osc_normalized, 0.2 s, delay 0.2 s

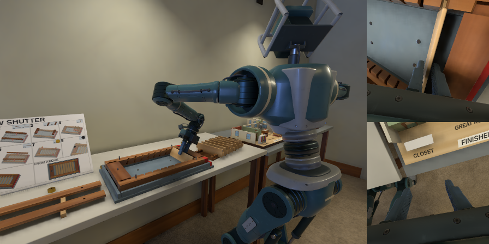R 329 -374 162, 0 0 -100, 10 -100 0, 63. L 379 307 51, -8 50 -86, 13 -86 -50, 16. Base. Camera -391 695 388, 87 -45 -19, -46 -89 0

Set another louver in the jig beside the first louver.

[0.000, 0.000, 0.000, 0.000, 0.000, 0.000, -0.15, 0.010, -0.076, 0.107, -0.010, 0.000, 0.000, 0.71, 0.000, 0.000, 0.000]
